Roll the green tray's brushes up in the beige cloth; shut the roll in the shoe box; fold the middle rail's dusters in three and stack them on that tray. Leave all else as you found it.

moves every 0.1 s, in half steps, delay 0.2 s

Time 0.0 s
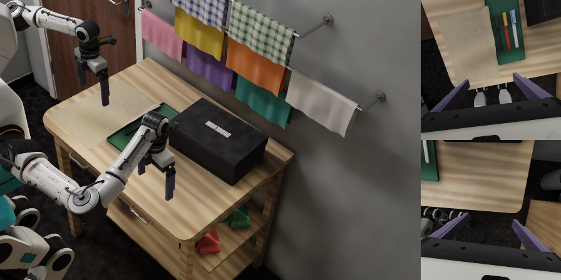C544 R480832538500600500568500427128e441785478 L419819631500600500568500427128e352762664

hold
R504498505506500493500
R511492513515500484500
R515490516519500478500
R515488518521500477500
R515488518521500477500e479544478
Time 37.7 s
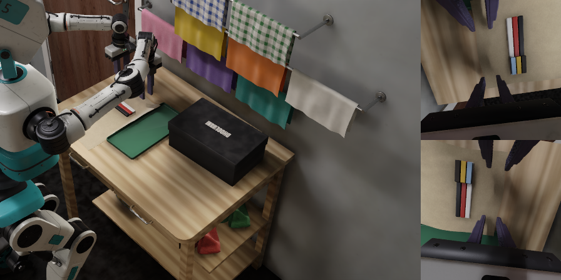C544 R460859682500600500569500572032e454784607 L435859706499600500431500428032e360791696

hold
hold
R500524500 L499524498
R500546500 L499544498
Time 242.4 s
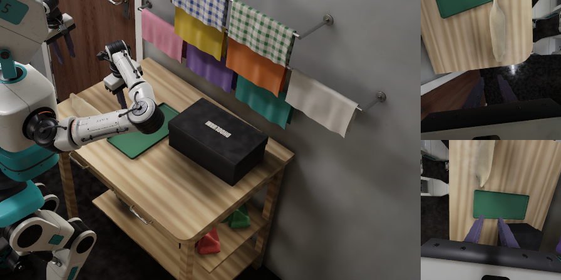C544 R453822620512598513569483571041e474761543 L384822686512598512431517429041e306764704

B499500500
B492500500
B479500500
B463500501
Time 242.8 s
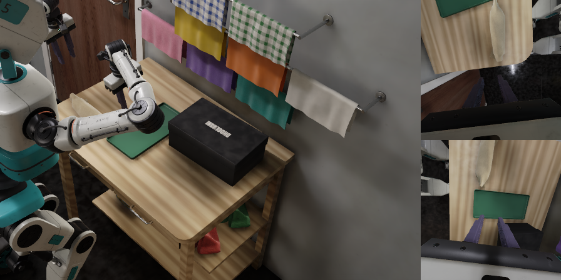C544 R452822620512599512569483571041e473761542 L384822686512599512431517429041e305764704

B451500501
B445500501
B443500501
B446500502
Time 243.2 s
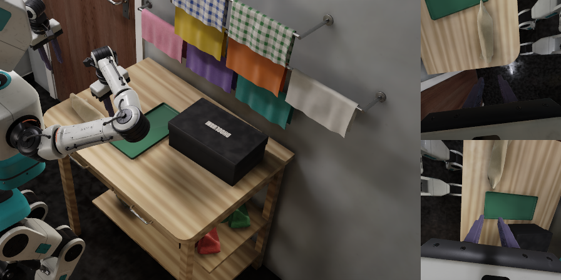C544 R438822606512599512569483571041e460761529 L370822672512599512431517429041e292764690

B453500501
B465500501
B480500500
hold
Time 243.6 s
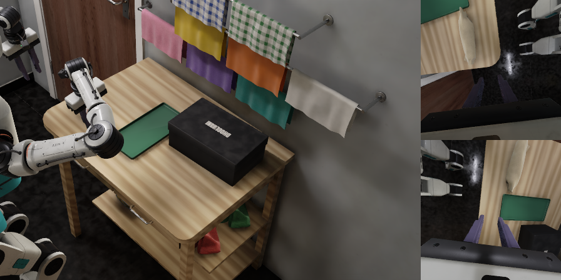C544 R424822591512598513568482571041e445761514 L355822657512598513432518429041e277764674

B501500495
L503502501 B502500487
B500500479
R501500497 B499500472
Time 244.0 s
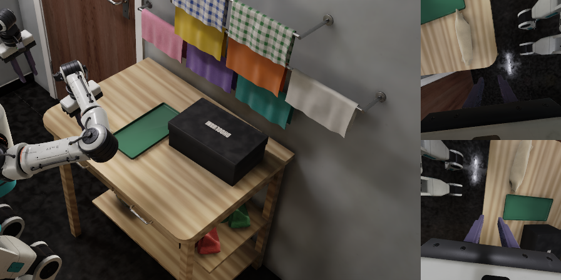C544 R424822589512598512570483570041e444761511 L356822656512598512431517430041e278764674

B499500465
L502500499 B500500458
B500500452
B500500446
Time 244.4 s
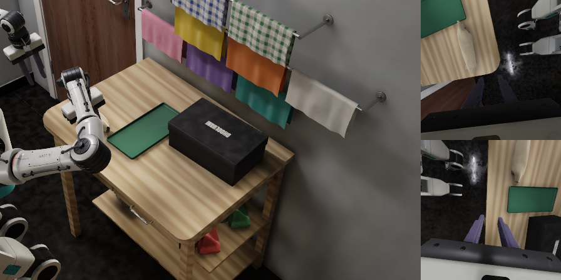C544 R427822578514598511576483562041e439761498 L367822651513598511424517438041e291764678

R499500498 B500500440
B500500435
B500500431
B500500427
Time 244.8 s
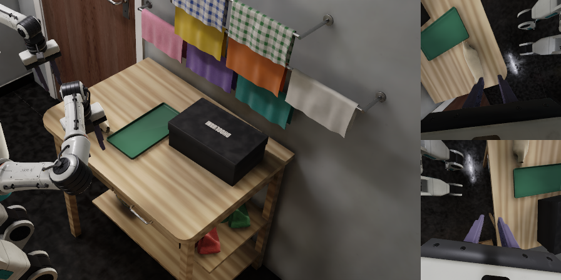C544 R430822558515598508586483548041e428761478 L384822641515599508414517452041e315764681

B500500423
L502500499 B500500420
B500500418
B500500417
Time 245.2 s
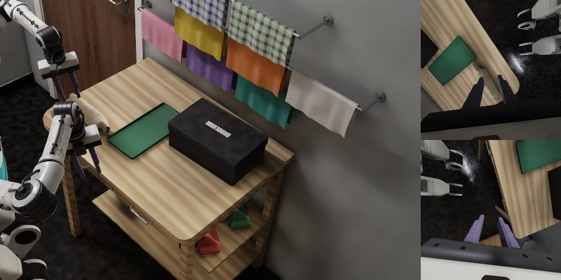C544 R429822533517598505595483526041e408761455 L403822624516599505405517473041e345764679

B500500417
B500500417
B500500418
B500500419
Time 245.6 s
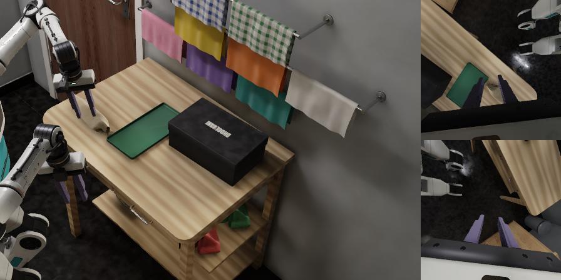C544 R421822506517598500598483502041e381761437 L419822601517599500401517498041e376764669

B500500421
B500500424
B500500428
B500500431
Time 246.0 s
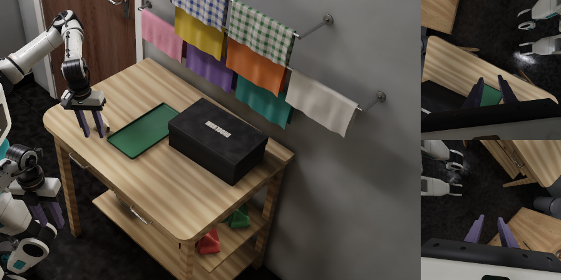C544 R407822484517598496596483478041e352761426 L428822576517599496404517522041e403764652

B500500436
B500500441
B500500447
L499500503 B500500453
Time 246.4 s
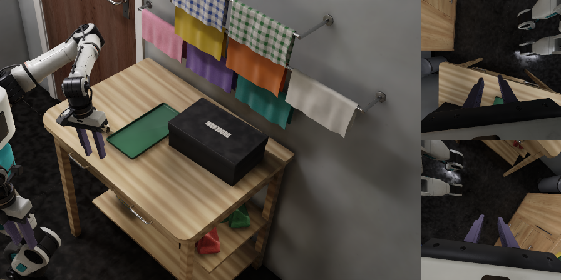C544 R392822468516598493590483460041e327761422 L431822555516599493410517540041e421764634

B500500460
B500500467
B500500474
B500500481
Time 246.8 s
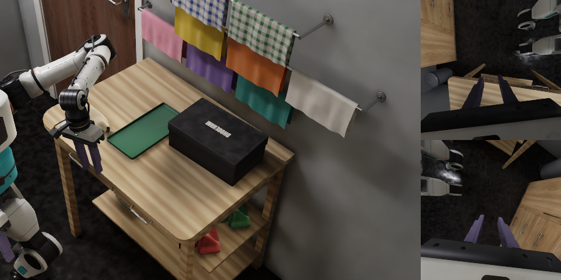C544 R381822460515598491584483449041e310761422 L430822541515599491416517551041e431764621

R503500501 B500500488
L501500502
B502500504
B505500513
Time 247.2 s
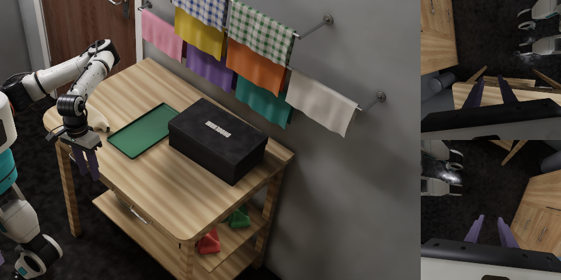C544 R378822458514598490582483445041e306761423 L430822537514599491418517555041e433764617

B509500521
B512500528
R503500501 B515500535
L501500502 B517500542
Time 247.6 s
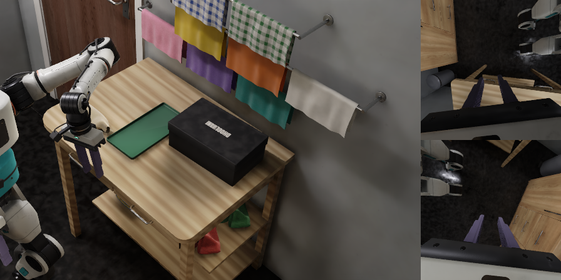C544 R386822459515598491585483450041e316761420 L434822542515598491415517550041e432764622

B520501549
B523502556
R501500502500498500500 B526502561
L501500502500498500500 B527501566
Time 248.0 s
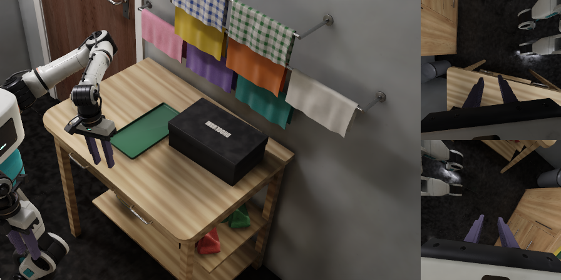C544 R406822466516598493591483463041e343761417 L441822554516598493409517537041e428764633

B529501571
R500500500 B531502575
B532503578
B533503580
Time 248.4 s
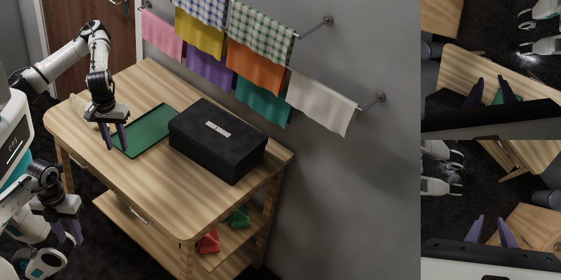C544 R434822480517598497597483484041e382761419 L449822574517598497403518516041e420764648

B534503582
B534502583
B534502583
B533503581
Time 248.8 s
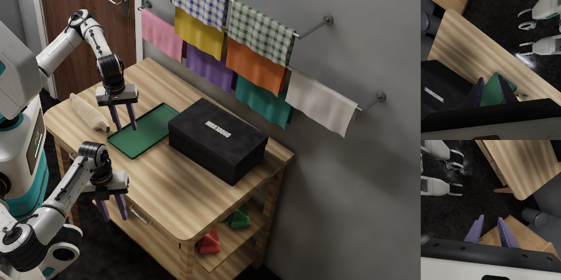C544 R461822504517599501598483509041e426761432 L453822598517598501402518491041e406764663

B533503580
B532502578
B531502575
B529502571
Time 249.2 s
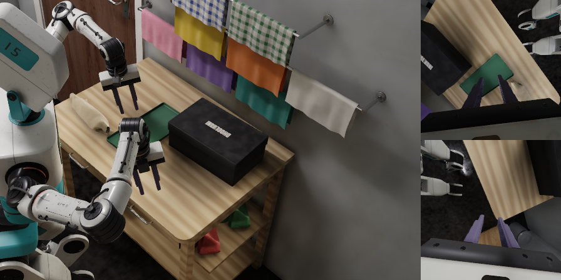C544 R481822533516599505593483532041e465761455 L450822623517598506407518468041e389764674

B527502566
B525501561
B523501555
B521501549
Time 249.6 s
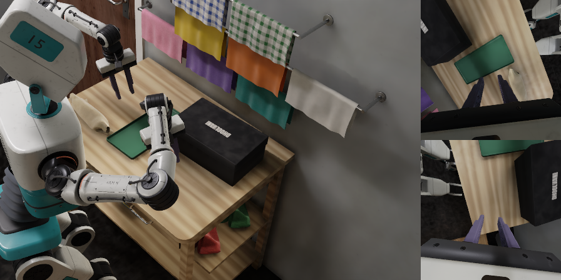C544 R492822561515599509585483551041e492761480 L444822642515598509416517449041e373764680

L500500500 B518501543
R499500498 B514500536
Re497496497 L501500497 B511500528
L501500497 B508500520
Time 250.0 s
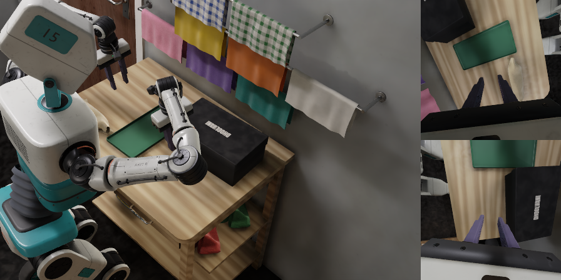C544 R497822580513599510577483561041e507761500 L438822654514598511423517439041e363764682

B505500512
L500500500500502500500
R501498497 Le499494496
hold
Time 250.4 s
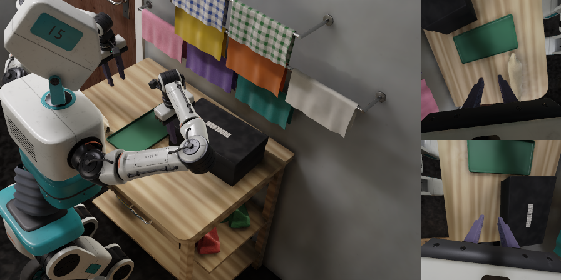C544 R497822585513599511574483565041e511761506 L436822657513598511425517436041e360764682

R500500500500502500500
hold
hold
hold
